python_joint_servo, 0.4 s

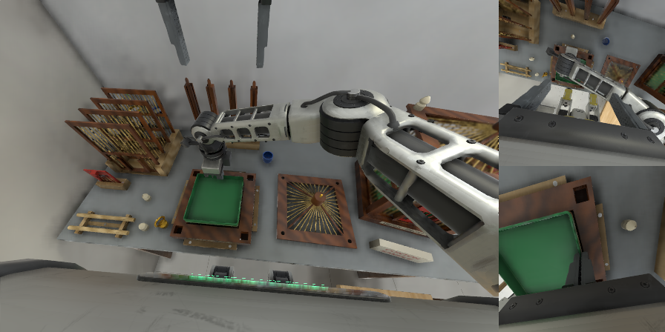R joints 78 -13 -108 63 -94 71 -11, 404 124 71, 0 0 -100, 100 -2 0, 2. L joints 124 25 -94 93 -59 98 -110, 398 69 436, 0 0 -100, 0 -100 0, 110. Torso joints 427. Base. Head 4 55. Camera 112 5 549, 57 4 -82, 7 -100 0
right.servo_j([1.356, -0.225, -1.884, 1.093, -1.640, 1.245, -0.190])
right.gripper.move(0.002)
left.servo_j([2.159, 0.431, -1.647, 1.626, -1.027, 1.711, -1.928])
left.gripper.move(0.110)
torso.move(0.427)
base.move(0.000, 0.000, 0.000)
head.move(0.070, 0.958)

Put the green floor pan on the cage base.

right.servo_j([1.340, -0.231, -1.892, 1.075, -1.647, 1.233, -0.200])
right.gripper.move(0.000)
